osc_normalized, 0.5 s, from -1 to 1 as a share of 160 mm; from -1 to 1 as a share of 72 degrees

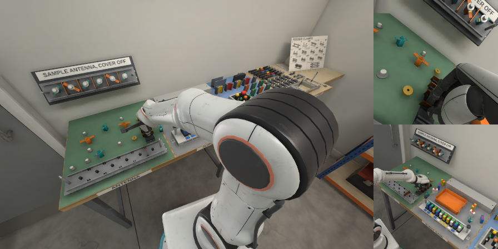R 572 174 36, 9 1 -100, 98 16 9, 0, tips 21 56 177, 34 77 178, 9 77 178, -14 57 93, -30 56 84. Base. Camera 18 131 611, 67 -23 -71, -32 -95 0

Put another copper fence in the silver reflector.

[-0.001, 0.003, 0.141, 0.000, 0.000, 0.000, 1.00, 0.001, 0.017, -0.005, 0.000, -0.012, -0.002, -0.006, -0.008, -0.006, 0.001, 0.006, -0.038, 0.007, 0.004, -0.031, 0.000, 0.000, 0.000]
